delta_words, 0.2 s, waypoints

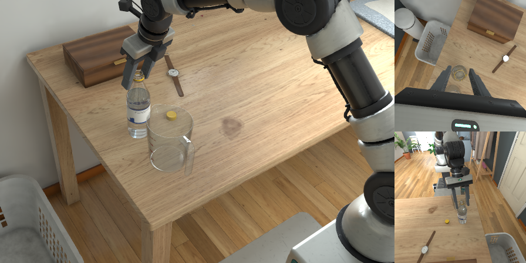R -97 756 945, -24 95 21, 65 0 76, 56. Camera 946, 6 70 71, 100 -8 0

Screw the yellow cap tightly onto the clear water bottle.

R up 5
